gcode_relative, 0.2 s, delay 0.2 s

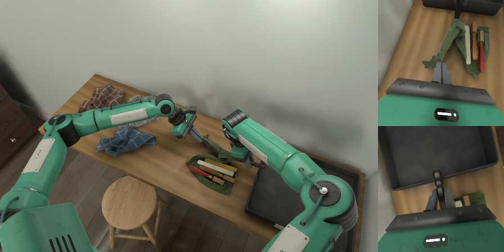R 654 -190 66, -3 -42 -91, -100 7 0, 18. L 682 32 44, 8 -68 -73, -100 -2 -9, 2. Base. Camera 133 -191 927, 53 26 -80, 44 -90 0

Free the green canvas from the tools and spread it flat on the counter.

T1 G91 G1 X0.0 Y0.0 Z0.0 A0.0 B0.0 C0.0 S0.2
T2 G91 G1 X0.3 Y1.7 Z0.6 A0.0 B0.0 C0.0 S0.0
